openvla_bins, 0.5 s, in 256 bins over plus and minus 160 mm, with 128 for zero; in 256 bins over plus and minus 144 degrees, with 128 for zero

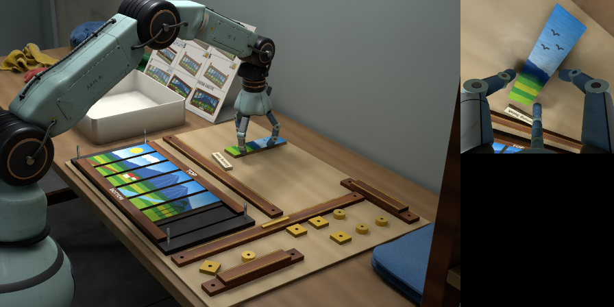R 55 -29 1749, -2 90 44, 56 38 -74, 79, tips 0 -48 147, 41 24 146, -41 24 146. Base. Camera 1561, 2 -90 -43

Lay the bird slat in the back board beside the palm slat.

128 138 133 128 128 128 145 128 128 128 129 129 129 127 129 128 128 128 128
